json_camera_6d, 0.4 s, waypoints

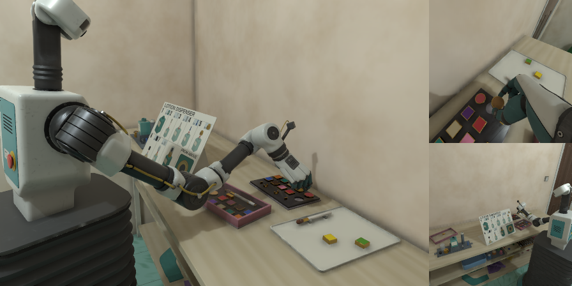R 292 144 1075, 23 71 67, 68 38 -63, 16, tips 15 25 124, 15 68 125, 6 45 63, -10 43 56, -22 42 51. Base. Camera 534, 1 -95 -30
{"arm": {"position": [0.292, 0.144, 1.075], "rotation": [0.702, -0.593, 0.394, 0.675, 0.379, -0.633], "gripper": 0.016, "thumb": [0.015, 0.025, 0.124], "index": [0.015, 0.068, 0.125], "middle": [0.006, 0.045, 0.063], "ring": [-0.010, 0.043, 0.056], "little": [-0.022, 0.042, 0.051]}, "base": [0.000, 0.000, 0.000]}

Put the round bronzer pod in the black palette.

{"arm": {"position": [0.297, 0.170, 1.102], "rotation": [0.714, -0.589, 0.379, 0.663, 0.395, -0.637], "gripper": 0.001, "thumb": [0.016, 0.040, 0.121], "index": [0.018, 0.055, 0.122], "middle": [0.006, 0.045, 0.063], "ring": [-0.010, 0.043, 0.056], "little": [-0.021, 0.041, 0.051]}, "base": [0.000, 0.000, 0.000]}
